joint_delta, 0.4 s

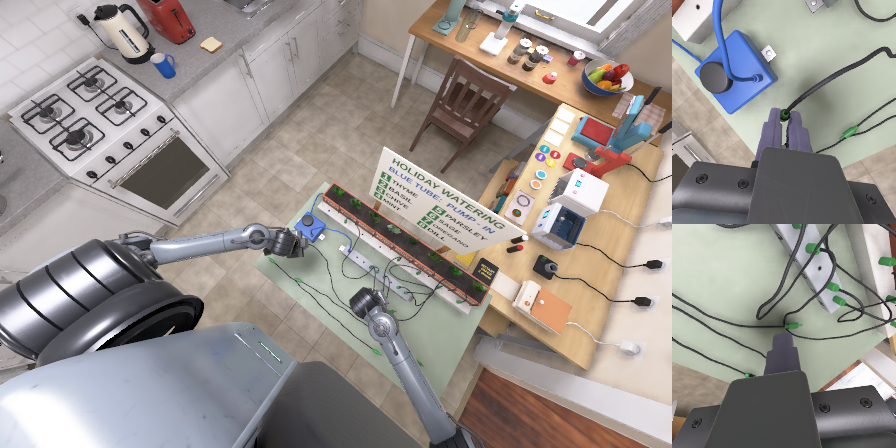R joints 8 24 -67 99 -11 -90 16, 282 -99 1020, 20 -28 -94, 85 -44 31, 0. L joints -19 43 -29 111 -26 -56 23, 282 256 1023, 25 -1 -97, -72 -67 -18, 10. Torso joints 786. Base. Camera 202 31 1891, 25 19 -95, 60 -80 0

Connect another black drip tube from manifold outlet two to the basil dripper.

R521500473480480494482525 L500500500500500500500490 B500500500
